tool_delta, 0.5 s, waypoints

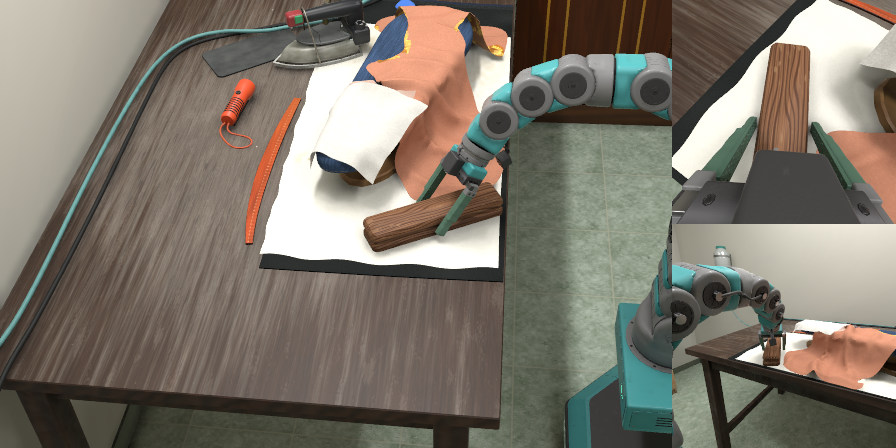R 94 1240 1380, -54 81 -21, -35 0 94, 79. Camera 2047, -5 67 74, 100 7 0

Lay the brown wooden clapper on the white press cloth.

R500499500500500500460
